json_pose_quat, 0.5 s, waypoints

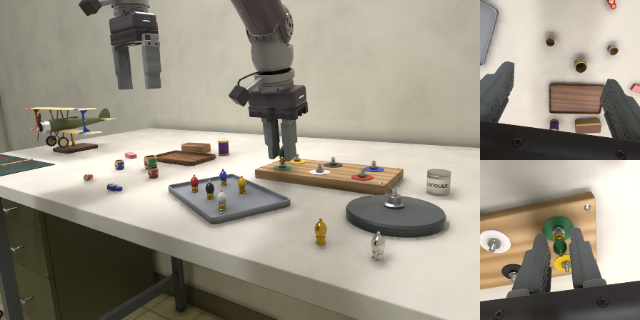R 640 8 50, 19 6 -98, -15 99 3, 24. L 485 235 188, 0 0 -100, 0 100 0, 94. Camera 103 -427 188, 68 70 -21, 71 -71 -4
{"right": {"position": [0.640, 0.008, 0.050], "rotation": [0.100, -0.074, 0.992, 0.025], "gripper": 0.024}, "left": {"position": [0.485, 0.235, 0.188], "rotation": [0.001, 0.000, -1.000, 0.000], "gripper": 0.094}}

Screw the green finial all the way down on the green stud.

{"right": {"position": [0.640, 0.008, 0.049], "rotation": [0.094, -0.623, 0.776, -0.036]}, "left": {"position": [0.485, 0.235, 0.189]}}
